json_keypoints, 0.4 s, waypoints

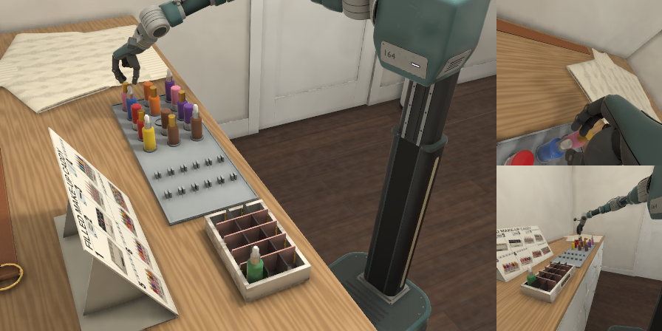R 486 -694 151, -1 0 -100, 50 -87 0, 25, tips 15 27 125, 24 67 126, 6 67 125, -10 40 66, -21 39 59. Base. Camera 1141 661 913, -52 -61 -60, -77 64 2
{"arm": {"points": [487.2, -693.9, 271.0, 475.1, -674.6, 151.1, 497.9, -713.9, 151.0], "thumb": [15.3, 26.6, 124.6], "index": [23.6, 66.8, 125.6], "middle": [5.8, 67.3, 125.2], "ring": [-9.8, 39.8, 65.9], "little": [-21.1, 39.1, 59.4]}, "base": [0.0, 0.0, 0.000]}

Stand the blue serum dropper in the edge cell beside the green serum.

{"arm": {"points": [485.6, -695.6, 241.1, 473.5, -676.5, 121.1, 496.1, -715.6, 121.1], "thumb": [15.4, 26.4, 124.6], "index": [23.7, 67.4, 125.6], "ring": [-9.8, 39.8, 66.1], "little": [-20.9, 39.7, 58.6]}, "base": [-0.1, -0.1, 0.000]}
